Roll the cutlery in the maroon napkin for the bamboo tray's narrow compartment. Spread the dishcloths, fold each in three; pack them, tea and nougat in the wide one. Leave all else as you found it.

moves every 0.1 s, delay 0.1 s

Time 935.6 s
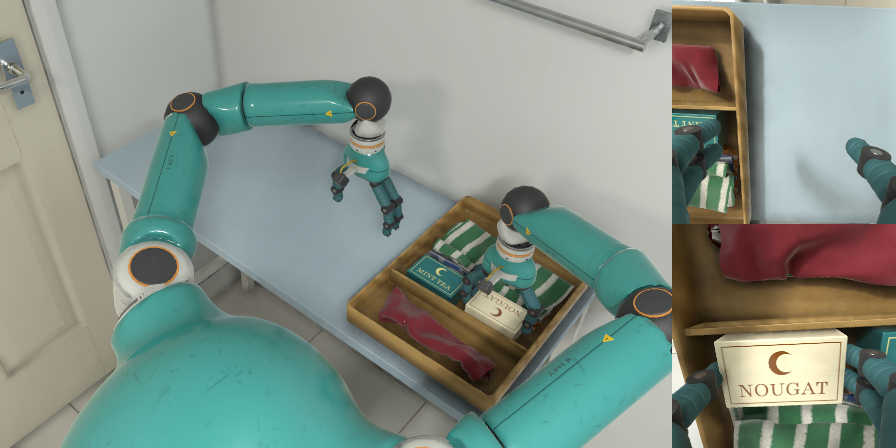C543 R570729446500600500423500564094t500443645i512554647m488554647e592654375 L512705484500600501424500566108t500563645i512438647m488438647e439662490

hold
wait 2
R500501500
R501502500499500501500
R500504500
R500504501500500500500
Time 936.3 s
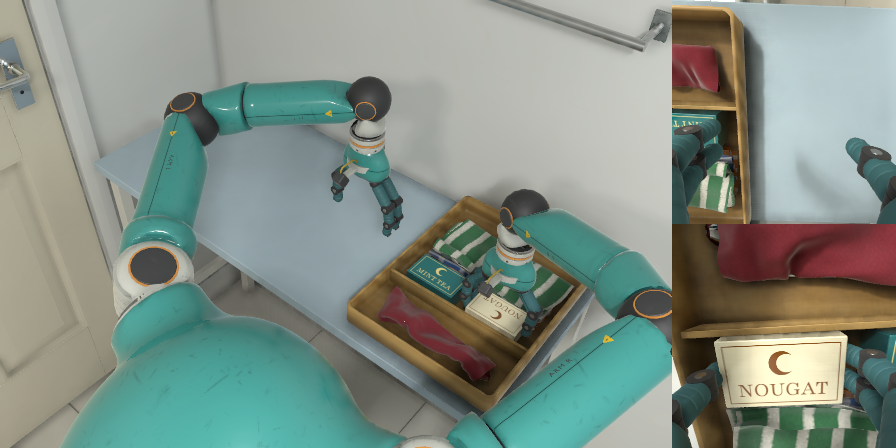C543 R570730445500600500423500564094t500443645i512554647m488554647e592654375 L511705484500600501424500566108t500563645i512438647m488438647e439662490

R500504500
R500504500
R500504500
R500503500
R500502500
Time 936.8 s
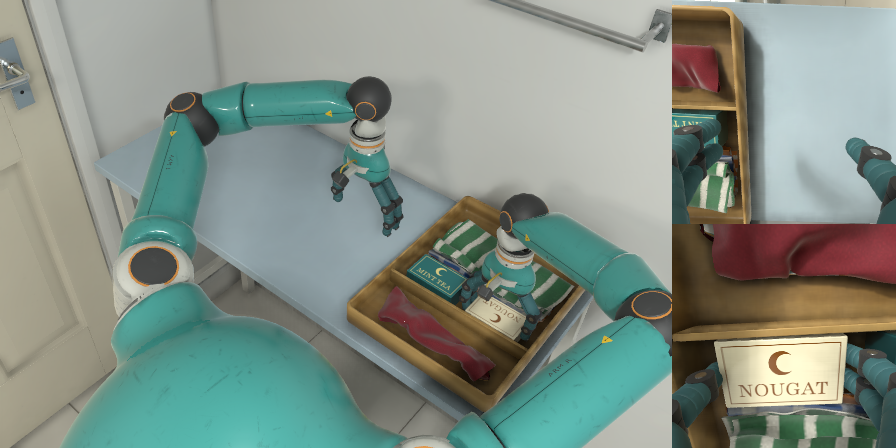C543 R570732445500600500423500564094t500443645i512554647m488554647e592656376 L512705484500600501424500566108t500563645i512438647m488438647e439662490

R500500500
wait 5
Rt500513501i500490501m500490501
Rt500504500i500497500m500497500
Rt500499500i500501500m500501500
Rt500498500i500502500m500502500
Rt500497500i500503500m500503500
Rt500496500i500504500m500504500
Rt500496500i500505500m500505500
Rt500498500
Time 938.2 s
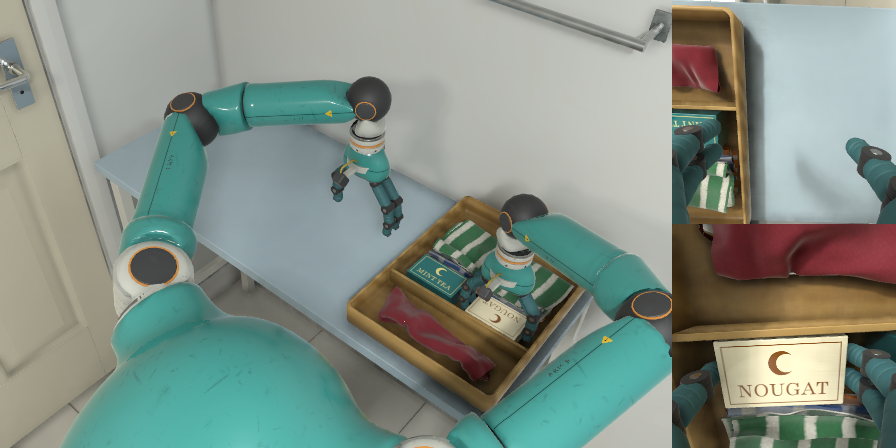C543 R570732445500600500423500564105t500437645i512559647m488559647e592656376 L511705484500600501424500566108t500563645i512438647m488438647e439662490

hold
hold
Rt500501500
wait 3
R500492500
R500484500
R500476500
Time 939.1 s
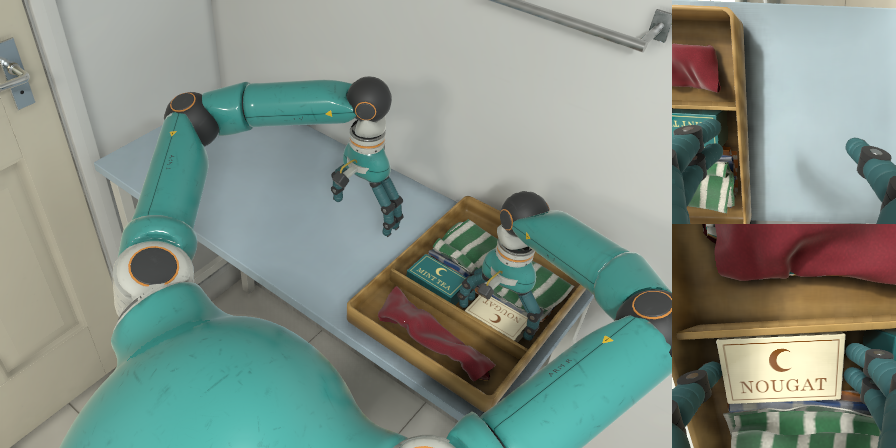C543 R570730446500600500423500564107t500438645i512561647m488561647e592655376 L512705484500600500424500566108t500563645i512438647m488438647e439662490

R500471500
R498469499
R496470498500500500500
R492470496
R489470494
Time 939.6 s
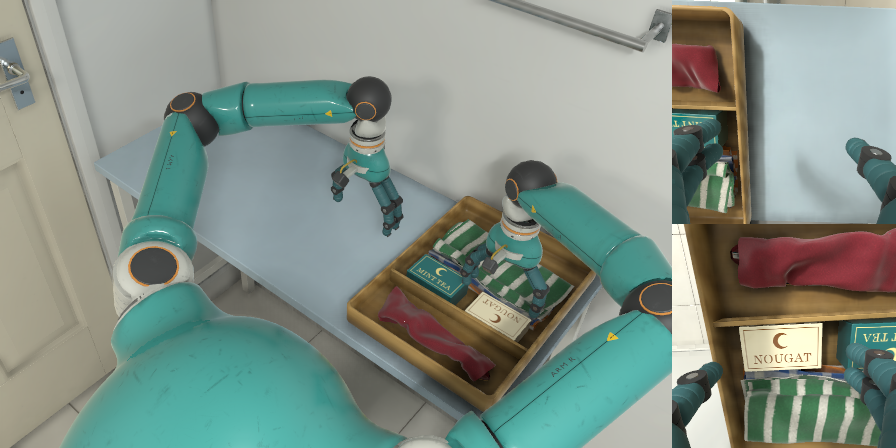C543 R569714445500600500423500564107t500438645i512561647m488561647e591648373 L511705484500600501424500566108t500563645i512438647m488438647e439662490

R487473492
R486475492
R484476491
R482478490
R481480489
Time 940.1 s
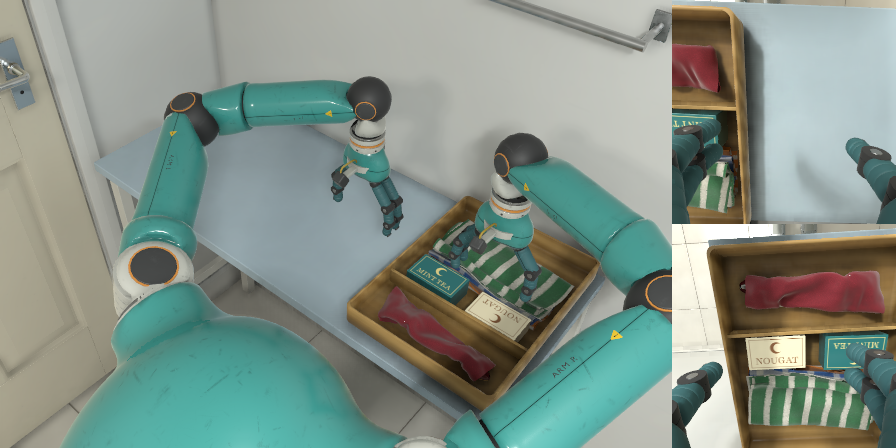C543 R561700440500600500423500564107t500438645i512561647m488561647e589641370 L511705484500600500424500566108t500563645i512438647m488438647e439662490

R482483490
R486488492e495489497
R490492494
R494496497
hold
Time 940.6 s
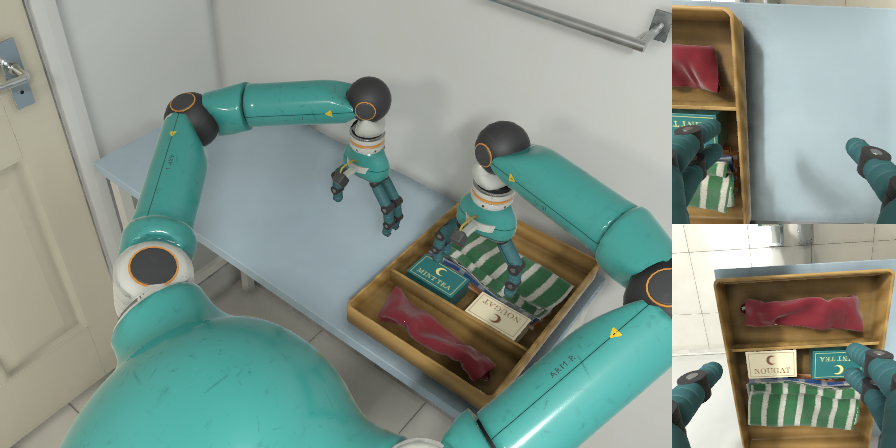C543 R553692436500600500423500564107t500438645i512561647m488561647e587635368 L511705484500600500424500566108t500563645i512438647m488438647e439662490

hold
hold
hold
hold
hold
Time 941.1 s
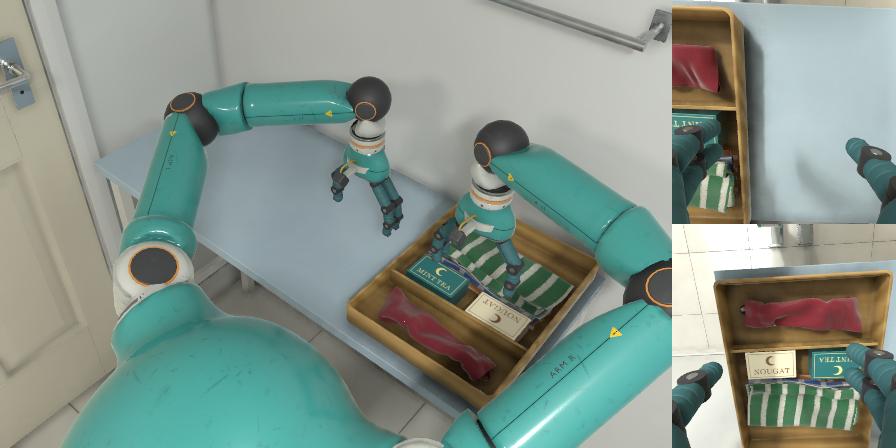C543 R553692436500600500423500564107t500438645i512561647m488561647e587635368 L511705484500600501424500566108t500563645i512438647m488438647e439662490

hold
hold
hold
hold
hold
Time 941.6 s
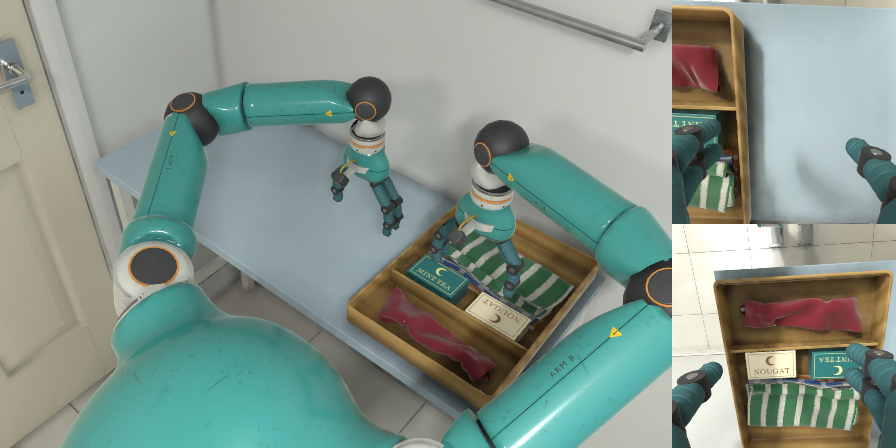C543 R553692436500600500423500564107t500438645i512561647m488561647e587635368 L511705484500600501424500566108t500563645i512438647m488438647e439662490

done
